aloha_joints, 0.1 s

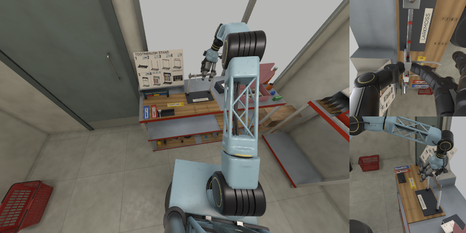R joints -7 49 -10 59 23 80 157, 886 99 271, -11 26 -96, -96 -29 3, 7, tips 0 -17 175, 30 95 176, 0 13 177, -30 94 177. Torso joints 542. Base. Camera 12 213 843, 57 8 -82, 14 -99 0
[-0.118, 0.858, -0.180, 1.034, 0.406, 1.390, 2.741, 0.04, 0.000, -0.017, 0.175, 0.030, 0.095, 0.176, 0.000, 0.013, 0.177, -0.030, 0.094, 0.177, 0.542, 0.000, 0.000, 0.000]

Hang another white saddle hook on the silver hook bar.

[-0.148, 0.856, -0.201, 1.059, 0.376, 1.347, 2.753, 0.00, 0.000, -0.002, 0.169, 0.030, 0.095, 0.176, 0.000, -0.011, 0.166, -0.030, 0.094, 0.177, 0.542, 0.000, 0.000, 0.000]
